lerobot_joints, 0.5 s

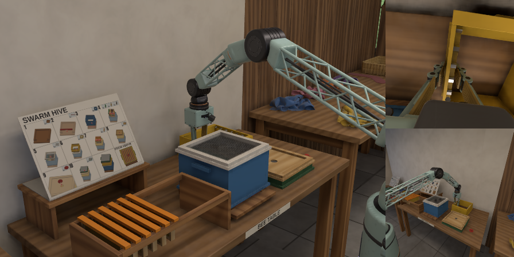R joints 11 66 60 0 54 -8, 1031 -190 37, 0 0 -100, -5 -100 0, 34. Torso joints 85. Base. Camera -290 1264 874, 64 -69 -34, -73 -68 -1
{"j1.pos": 10.7, "j2.pos": 66.2, "j3.pos": 59.6, "j4.pos": 0.0, "j5.pos": 54.3, "j6.pos": -7.6, "grip.pos": 19, "t1.pos": 84.7, "forward.pos": 0.0, "left.pos": 0.0, "turn_left.pos": 0.0}

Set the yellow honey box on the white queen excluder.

{"j1.pos": 10.7, "j2.pos": 66.0, "j3.pos": 60.2, "j4.pos": -0.1, "j5.pos": 53.6, "j6.pos": -7.5, "grip.pos": 0, "t1.pos": 84.7, "forward.pos": 0.0, "left.pos": 0.0, "turn_left.pos": 0.0}
